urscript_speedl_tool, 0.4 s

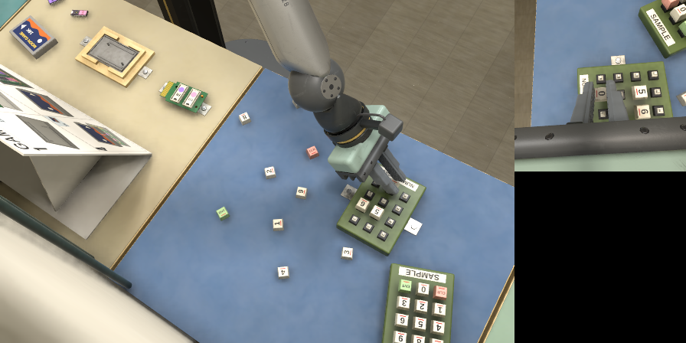R 136 762 323, 53 78 -34, -54 0 -84, 14. Base. Camera 822, -10 90 42, 99 11 0

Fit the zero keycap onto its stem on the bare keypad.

speedl(in_tool([-0.024, 0.001, 0.029, 0.00, 0.00, 0.00]), a=5)
rq_move(255)
set_base([0.000, 0.000, 0.000])
